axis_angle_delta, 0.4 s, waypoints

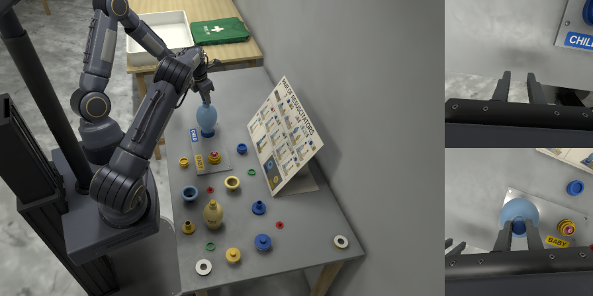R 496 211 924, 19 4 -98, 17 -99 0, 22. L 401 379 832, 0 0 -100, -18 -98 0, 27. Base. Camera 94 -796 1749, 30 63 -72, 90 -44 -1

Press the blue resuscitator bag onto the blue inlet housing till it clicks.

right position: 0.0 -0.1 -1.4; rotation: 0.22 -0.90 -0.37 0.1; gripper: 3.4
left position: 0.0 0.1 0.0
base: 0.0 0.0 0.0
